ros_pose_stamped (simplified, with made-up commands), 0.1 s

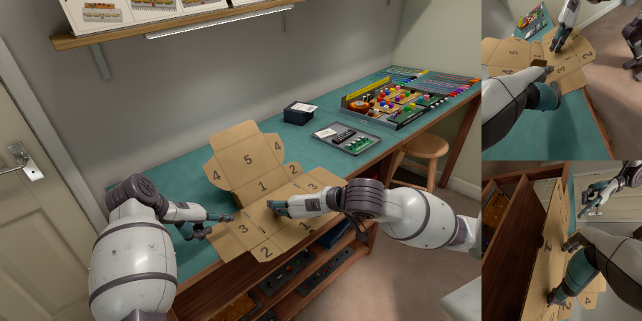R 608 62 821, 72 -34 -61, 47 88 5, 114, tips 22 -9 152, 30 121 156, 6 130 155. L 669 388 834, -1 10 -100, -12 99 10, 0, tips 34 -100 110, 38 -180 116, 8 -50 80. Base. Camera 159 499 1431, 72 -42 -56, -57 -82 -11
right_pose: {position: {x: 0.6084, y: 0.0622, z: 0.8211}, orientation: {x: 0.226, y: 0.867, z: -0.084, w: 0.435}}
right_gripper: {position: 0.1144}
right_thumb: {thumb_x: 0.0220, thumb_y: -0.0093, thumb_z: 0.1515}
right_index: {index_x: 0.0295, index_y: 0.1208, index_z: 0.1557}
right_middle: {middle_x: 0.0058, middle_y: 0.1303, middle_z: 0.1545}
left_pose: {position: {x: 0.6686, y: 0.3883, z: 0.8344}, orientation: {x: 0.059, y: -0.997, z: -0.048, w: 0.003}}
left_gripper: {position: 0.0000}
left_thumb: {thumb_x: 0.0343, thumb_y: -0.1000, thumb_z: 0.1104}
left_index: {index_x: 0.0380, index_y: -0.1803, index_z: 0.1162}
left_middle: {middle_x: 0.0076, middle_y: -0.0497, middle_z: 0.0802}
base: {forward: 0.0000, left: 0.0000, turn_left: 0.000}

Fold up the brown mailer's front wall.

right_pose: {position: {x: 0.6089, y: 0.0598, z: 0.8145}, orientation: {x: 0.224, y: 0.869, z: -0.094, w: 0.431}}
right_gripper: {position: 0.0995}
right_thumb: {thumb_x: 0.0260, thumb_y: -0.0088, thumb_z: 0.1520}
right_index: {index_x: 0.0327, index_y: 0.1112, index_z: 0.1576}
right_middle: {middle_x: 0.0057, middle_y: 0.1302, middle_z: 0.1545}
left_pose: {position: {x: 0.6695, y: 0.3877, z: 0.8339}, orientation: {x: 0.060, y: -0.997, z: -0.049, w: 0.004}}
left_thumb: {thumb_x: 0.0342, thumb_y: -0.0998, thumb_z: 0.1106}
left_index: {index_x: 0.0381, index_y: -0.1818, index_z: 0.1145}
left_middle: {middle_x: 0.0076, middle_y: -0.0493, middle_z: 0.0806}
base: {forward: 0.0001, left: 0.0000, turn_left: 0.000}
